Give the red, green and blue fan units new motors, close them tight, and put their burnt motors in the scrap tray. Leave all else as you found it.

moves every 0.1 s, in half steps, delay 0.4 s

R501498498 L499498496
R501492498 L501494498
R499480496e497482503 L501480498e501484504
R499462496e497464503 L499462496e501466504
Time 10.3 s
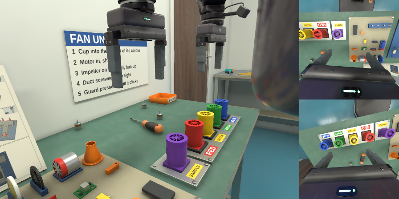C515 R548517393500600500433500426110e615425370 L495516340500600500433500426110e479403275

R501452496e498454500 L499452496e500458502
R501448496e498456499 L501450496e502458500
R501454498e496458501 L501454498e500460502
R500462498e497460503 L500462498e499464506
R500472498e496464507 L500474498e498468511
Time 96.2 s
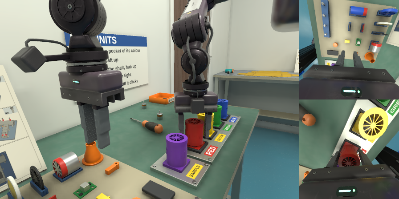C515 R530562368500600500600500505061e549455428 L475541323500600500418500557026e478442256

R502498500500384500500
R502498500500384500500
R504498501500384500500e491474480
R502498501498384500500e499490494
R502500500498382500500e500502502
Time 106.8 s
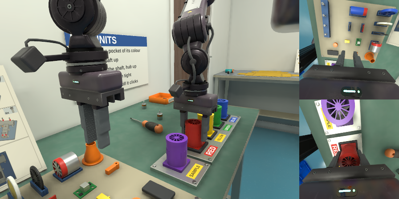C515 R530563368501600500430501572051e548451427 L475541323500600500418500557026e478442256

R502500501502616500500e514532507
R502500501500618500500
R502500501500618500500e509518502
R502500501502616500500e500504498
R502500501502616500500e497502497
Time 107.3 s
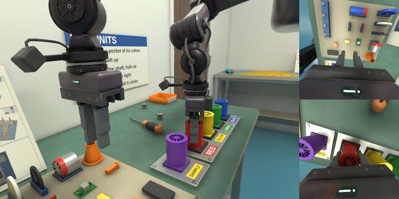C515 R530563368500600500534500594051e553462431 L475541323500600500418500557026e478442256

R504500501500616500500e500502498
R504500501500616500500e500500500
R504500501500618500500e498498499
R504500501500618500500e495494497
R504500501500618498500e500502498
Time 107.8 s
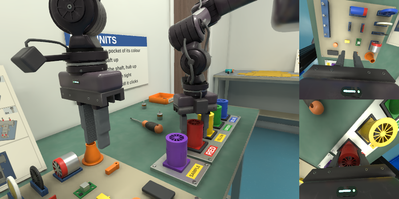C515 R530563368500600500600500510051e555467432 L475541323500600500418500557026e478441256

R502500501500616500500e500502498
R502500501500616500500e500502498
R502500500500618500500
R502500501500590500510
R502500501500542500509
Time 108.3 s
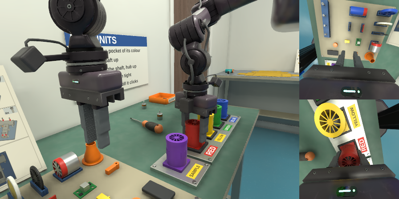C515 R530563368500600500552500415051e555467432 L475541323500600500418500557026e478441256

hold
hold
hold
hold
hold
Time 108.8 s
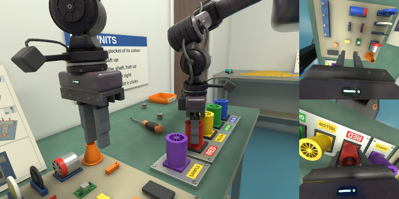C515 R530563369501600500480500402061e557470432 L475541323500600500418500557026e478441256

hold
R504498499500478502500e493488498
R504498499500454500500
R504498499498428500500
R502500500498408500500
R502500500500400500500e485470495
R502498500500398502500
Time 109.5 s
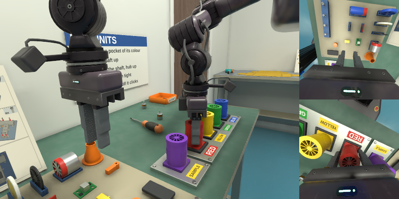C515 R530563368500600500492500400060e556469432 L475541323500600500418500557026e478441256

R502500501493396506500e497466505
R504502501488396509500
R502502501481398509500
R504502499479398505500
R502502501480398501500e501472506
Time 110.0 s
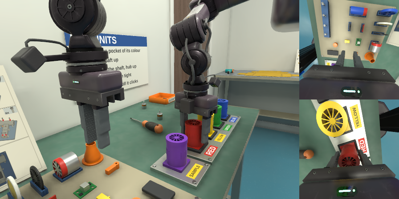C515 R530563368500600499573500431060e553462431 L475541323500600500418500557026e478441256

R502502500479398499500
R500502498480398494500e471472472
R502502500484400492500
R502500500487418491500
R502500501490442492483
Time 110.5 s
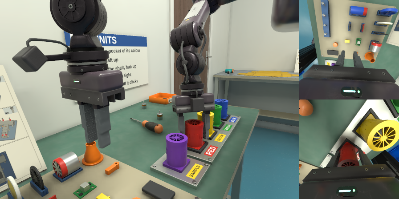C515 R531564368505598481597499523060e556455436 L475541323500600500418500557026e478441256

R505500503495470495500
hold
hold
R502500501
hold
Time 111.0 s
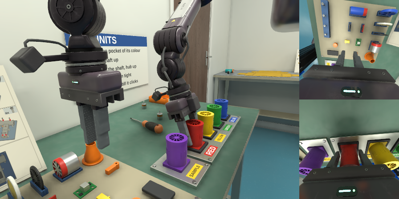C515 R530565368528594481556500583060e547449426 L475541323501600500418500557026e478441256

R502500501500500500492
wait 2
R502500501500532502500
R502500501500566500500e541518552
R502500501500590500500
R502500501502604500500
R502500501500606500500
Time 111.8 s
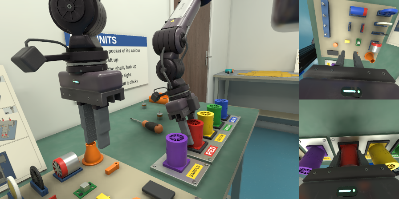C515 R530565368529594481555500583049e547449425 L475541323500600500418500557026e478441256

R504500501500602500500e568536545
R505500503502592500500
R505500503501580498500
R505500503500566498500
R505500503500554498500e520518506
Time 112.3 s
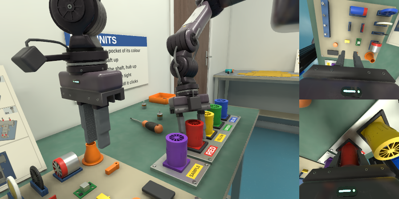C515 R530565368505594466599500514049e564458442 L475541323500600500418500557026e478442256

R505500505501544498500
R505500503500536498500
R504500499500522500500
R501500498500508500504
hold
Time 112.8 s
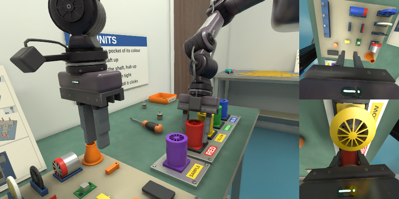C515 R530565368482594471585500448050e575465447 L475541323500600500418500557026e478441256

hold
hold
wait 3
R502500500500504500517
hold
hold
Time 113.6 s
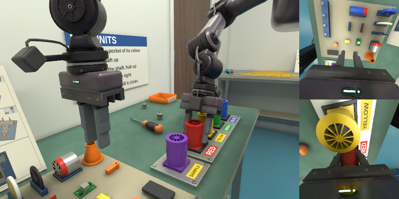C515 R531565368478594474577500436049e576466448 L475541323500600500418500557026e478441256

R502498500
hold
hold
R502486500
R502468500
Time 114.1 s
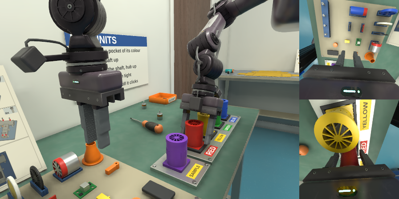C515 R530565368478594474576500435066e576467447 L475541323500600500418500557026e478441256

R502440501e500464510
R502420501e498452509
R502416500e501452512
R504424499e502458508
R502446500e499468502
R502468500e498480500
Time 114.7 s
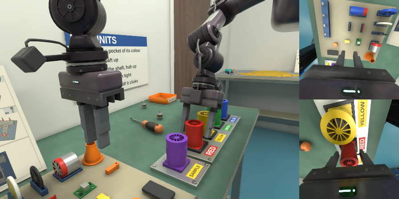C515 R530558368478594474575500434066e576463449 L475541323500600500418500557026e478441256

R502486500
R502496501
hold
hold
B500499500
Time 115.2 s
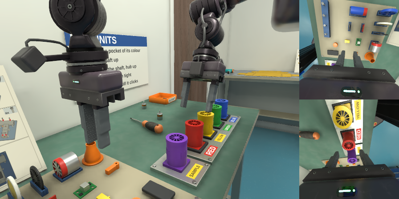C515 R530540368478594474575500434066e576453450 L475541323500600500418500557026e478441256

B500492500
B500479500
B501464500
B501453500
B501445500
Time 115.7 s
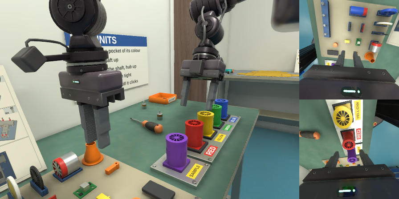C515 R531540368478594475575500434066e576452450 L475541323501600500418500557026e478441256

B501443500
B501446501
B501452501
B501462501
B501475500
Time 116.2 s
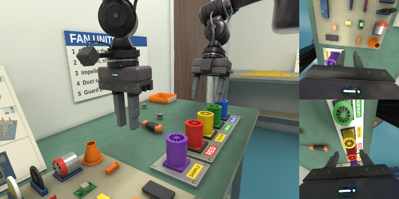C515 R544540389478594474575500434066e589452468 L489540343500600500418500557026e489441273

B501490500
R498498492
hold
hold
hold
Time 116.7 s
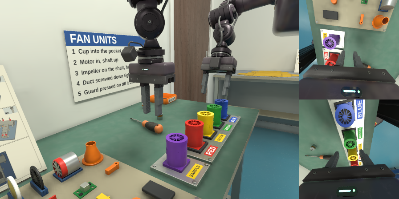C515 R556540407478594474576500435066e601452487 L501540361500600500418500557026e503441292

hold
hold
L502498500
hold
hold
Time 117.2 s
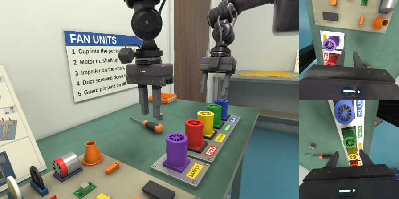C515 R555540405478594474576500435066e601452487 L500541359500600500418500557026e503441292

R508504500500496500500
R513510501500494500500
R513522501500494500500
R509532502
R504528501
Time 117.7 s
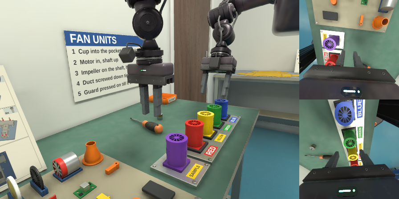C515 R555540405478594474576500435066e601452487 L500541360500600500418500557026e503441292

R502518501
hold
hold
hold
R503510497
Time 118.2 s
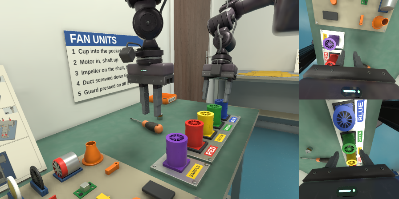C515 R557547406479594474578500438066e602456487 L500540360500600500418500557026e503441292

R503524497
R503540497
R502552500
R504556501e499528494
R504550501e499522494
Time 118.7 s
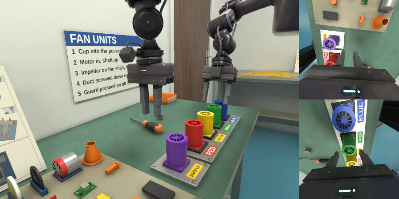C515 R557549405479594474578500438066e602457487 L500540360500600500418500557026e503441292

R502538500
R502524500
R502510501
hold
hold
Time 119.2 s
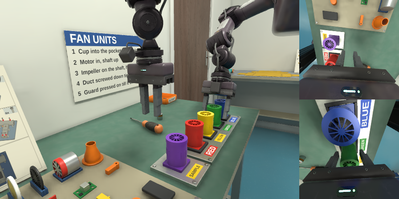C515 R557563405479594474578500438066e602465486 L500540360500600500418500557026e503441292

R502498500500500502477
hold
hold
hold
hold
hold
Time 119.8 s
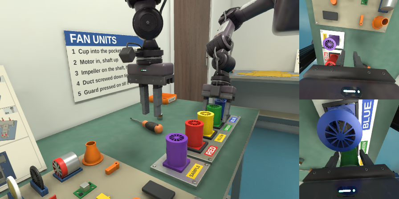C515 R557565405479594474578500438066e602467485 L500541360500600500418500557026e503441293

hold
hold
R502500500500488500492
R502500500500474500500
R504500499500460500500
R504500499500448500500
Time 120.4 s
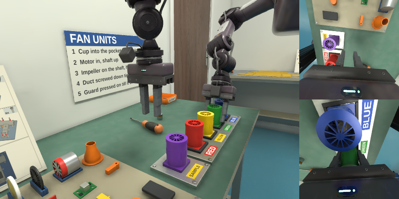C515 R557565405479594474578500438049e602467485 L500540360500600500418500557026e503441293

R504500499500434500500e464472488
R504500499500422500500
R504500499500410500500
R504500499500400500500e427464454
R504500499500394500500
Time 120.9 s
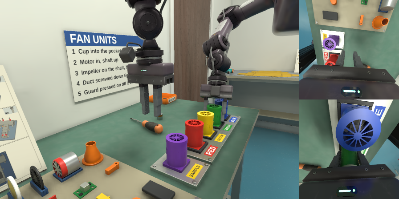C515 R557565405487594469592500462049e599464485 L500540360500600500418500557026e503441293

R502500500500396500500
R502500500500406500500
R502500500500424502511e443472433
R502500500500456502500
hold
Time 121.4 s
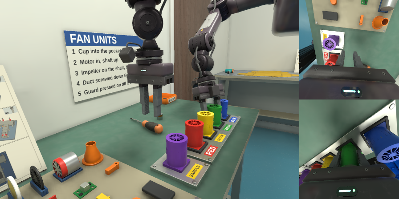C515 R557565405516594470588500547049e582454474 L500541360500600500418500557026e503442292

hold
hold
hold
hold
hold
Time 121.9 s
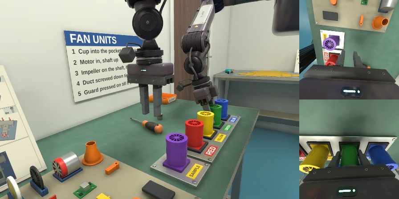C515 R557565405530594484549500587060e571449461 L500541360500600500418500557026e503441293

R504498501501522504500
R504498501506546507500
R502496501511572512500
R502496500515592513500
R502496500517600510500e533520533
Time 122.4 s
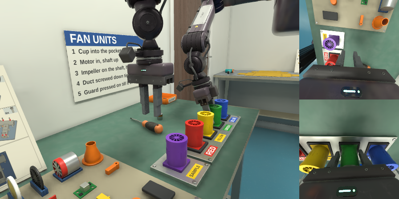C515 R557565405530594483549500587060e571449461 L500541360500600500418500557026e503441293

R502496500520602506500
R502494500521604501500
R502496500520604499500
R502496500519602495500e482528476
R502496501517602492500
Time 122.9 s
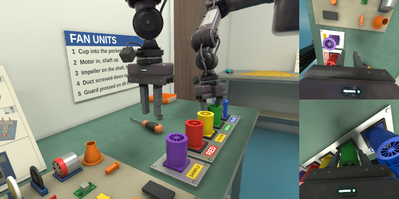C515 R557564405507598481594500533060e580454473 L500540360500600500418500557026e503441293

R502498501509604494500
R504500499501602498500e505524497
R504500501500602500500
R502498501500600500500
R502498500500582500500
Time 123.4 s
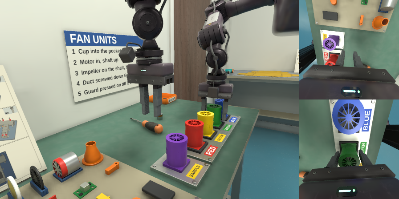C515 R557563405499600499580500440060e579462469 L500541360500600500418500557026e503441292

R502500500500558500486
R502500500500530500500
R502498500500510500500
hold
hold
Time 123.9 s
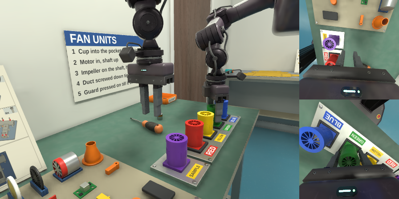C515 R557563405500600500501500400060e582469470 L500540360500600500418500557026e503441293

hold
R502500501500498500494
hold
hold
R502500500500452500500e489482498
R502498500500402500500
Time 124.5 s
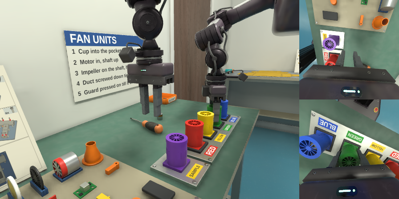C515 R557563405500600500487500401051e582470470 L500541360500600500418500557026e503441293

R502498500500384500500
R502498500500382500500e482466492
R502498500500384502500
R502498500500384502500
R502498500500382500500e483464490
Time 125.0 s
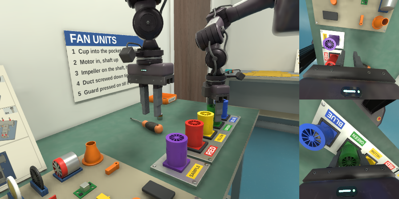C515 R557563405500600500524500403051e580467469 L500541360500600500418500557026e503441293

R502498500500382500500
R502498500500384502500e482460484
R502498500500382502500
R502498500500382500500e483460479
R502498500500384500500
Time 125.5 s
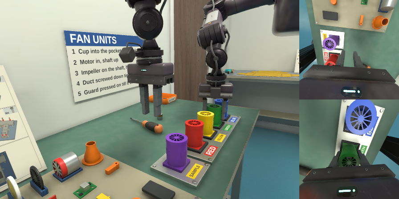C515 R557563405501600500598500480051e576458467 L500540360500600500418500557026e503441293

R502498500498384500500e484462475
R502498500498382500500
R502498500498382500500
R502498500500384500500e491478481
R502498500500384500500e495484489
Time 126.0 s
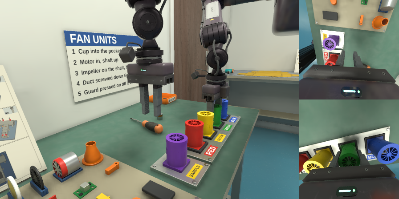C515 R557563405500600501561499579051e571447461 L500540360500600500418500557026e503441293

R502498500498382500500e499492496
R504498499498382500500e500498502
R504498499498384500500e500500500
R504500499500384500500e500500500
R504498499500382500500e503504505
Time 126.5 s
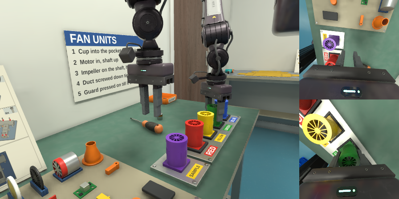C515 R557563405500600501455500590051e568439455 L500541360500600500418500557026e503441293

R502498500500382500500e500502502
R502498501500382500500e500496498
R504500501500382500500
R504500499500392500510
R502498500500432500509
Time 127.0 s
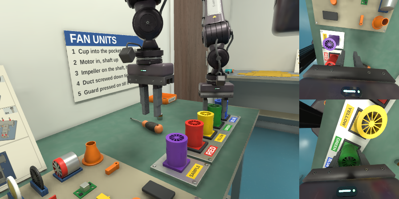C515 R557563405500600500400500499051e568439455 L500541360500600500418500557026e503442292

hold
hold
R502500501500500500500
R502500501
hold
